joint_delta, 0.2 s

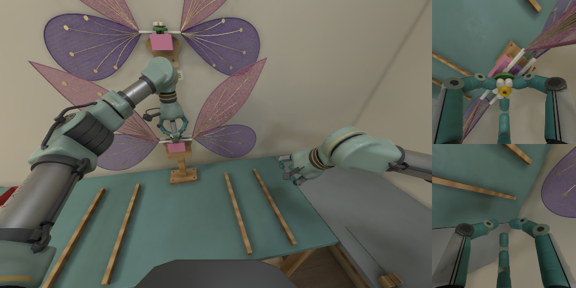R joints 97 64 -89 131 94 -90 98, 496 -266 217, 56 9 -82, 83 -4 56, 23, tips 0 -19 146, 17 10 146, -16 9 146. L joints 98 18 -72 56 140 -143 -8, 624 166 283, 1 0 -100, 21 98 0, 29, tips 0 23 131, 18 -11 131, -20 -10 131. Torso joints 325. Base. Head 0 34. Camera 115 -1 597, 82 0 -57, 0 -100 0

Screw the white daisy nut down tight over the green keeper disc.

R500500500500501500500501t500499500i501500500m500500500 L483494542501501452155485t500494496i491506494m509504495 B500500500
